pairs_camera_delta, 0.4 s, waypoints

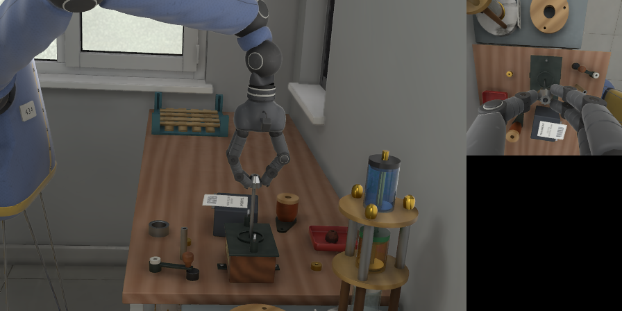R 50 47 1506, -5 95 32, -100 -3 -9, 21, tips 0 -23 176, 15 20 178, -15 21 178. Base. Camera 737, 6 -95 -31

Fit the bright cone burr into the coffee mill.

position x=-3 y=+52 z=+16 rotation rx=+8.2 ry=-1.1 rz=+3.3 grip=-15 thumb thumb_x=+0 thumb_y=+19 thumb_z=-7 index index_x=+0 index_y=-14 index_z=-5 middle middle_x=+0 middle_y=-14 middle_z=-5 | base forward=+0 left=+0 turn_left=+0.0
